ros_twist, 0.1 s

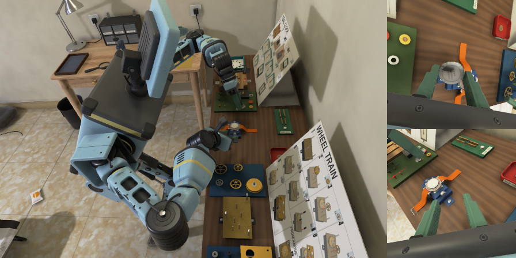R 462 -13 954, 43 69 -58, 84 -54 -1, 40. L 493 179 947, 37 -41 -83, -6 -91 42, 42. Base. Camera 525 -734 1747, -20 68 -71, 98 15 -13

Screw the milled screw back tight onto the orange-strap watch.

right_twist: {linear: {x: -0.017, y: -0.156, z: 0.041}, angular: {x: 0.01, y: -0.01, z: 0.41}}
right_gripper: {position: 0.040}
left_twist: {linear: {x: -0.021, y: -0.094, z: 0.002}, angular: {x: 0.01, y: 0.95, z: 1.50}}
left_gripper: {position: 0.032}
cmd_vel: {linear: {x: 0.000, y: 0.000}, angular: {z: 0.00}}
